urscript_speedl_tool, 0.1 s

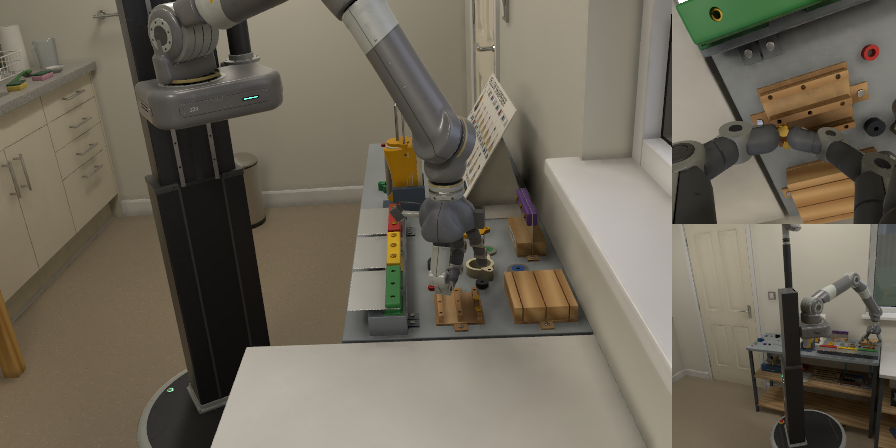R 149 617 1116, 1 100 1, 43 -2 90, 6, tips 0 -16 158, 30 106 171, 0 13 160, -30 107 170. Base. Camera 1457, -4 39 92, 100 10 0

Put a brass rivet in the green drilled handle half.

speedl(in_tool([0.175, 0.047, -0.105, 0.01, -0.03, 0.52]), a=5)
rq_move(255)
set_thumb([0.000, 0.000, 0.000])
set_index([0.000, -0.012, 0.004])
set_middle([0.000, 0.000, 0.000])
set_ring([0.000, -0.052, 0.032])
set_base([0.000, 0.000, 0.00])
